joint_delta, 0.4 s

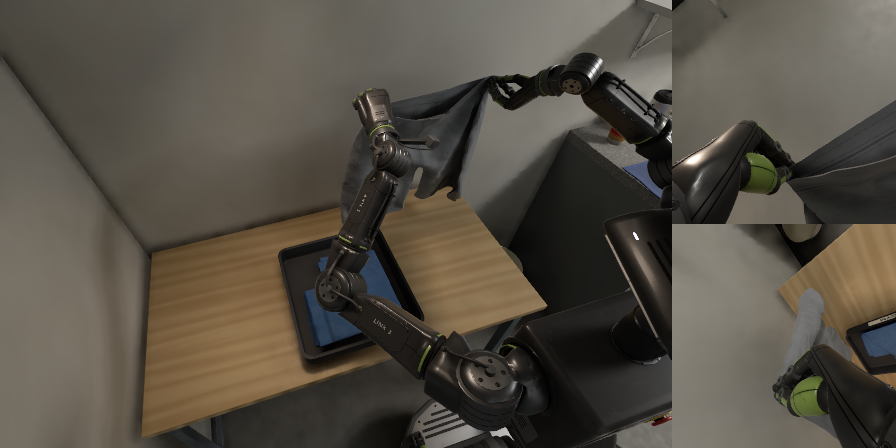R joints 111 33 -77 73 75 -70 -151, 695 -176 556, 97 24 3, 3 0 -100, 0, tips 14 46 123, 22 51 126, 4 52 127, -12 47 122, -27 48 109. L joints 79 33 -44 92 16 -51 45, 696 180 553, 87 -10 -49, -49 4 -87, 0, tips 12 -43 123, 21 -48 125, 4 -51 127, -12 -47 122, -27 -49 109. Torso joints 453. Base. Camera -66 477 1029, 64 -16 -75, -28 -96 -4

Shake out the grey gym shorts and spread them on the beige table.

R503506502509499498505500t507539475i496472485m502484491r500501500l500500500 L501504502508499495501500t510459473i496525485m501517490r500499500l500500500 B550510499
